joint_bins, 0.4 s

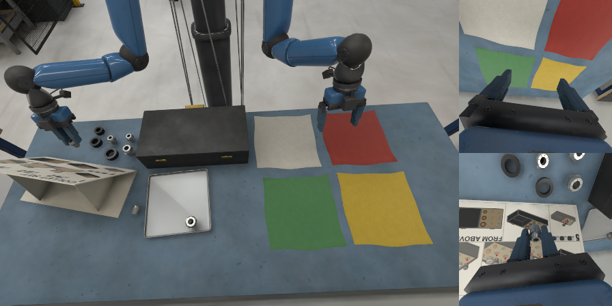R joints 53 7 107 15 -103 -48, 383 -518 177, 31 1 -95, -1 100 1, 25. L joints 26 1 124 2 -104 -25, 445 382 228, 32 11 -94, -2 99 11, 94. Torso joints 837. Base. Camera 806 29 788, -46 0 -89, 8 100 -4

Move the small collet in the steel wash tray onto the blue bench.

168 143 94 134 136 86 0 128 128 128 128 128 128 255 128 128 128 128
